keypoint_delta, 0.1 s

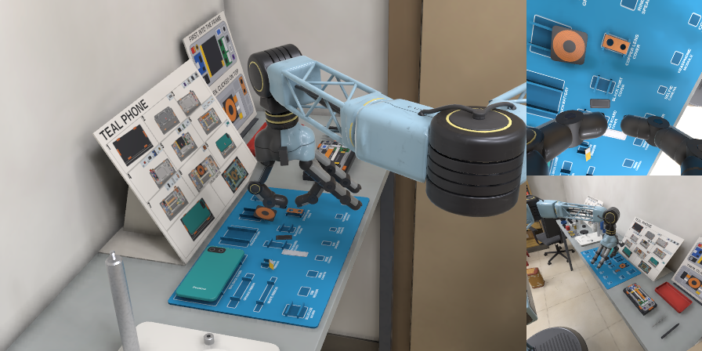R 9 690 1195, 5 100 1, 100 -5 -6, 13, tips 0 -19 158, 30 125 157, 0 17 160, -30 122 159. Camera 759, -3 46 89, 100 7 0

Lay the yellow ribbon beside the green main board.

R486507446495499496495500500t500500500i500499500m500500501r500503498
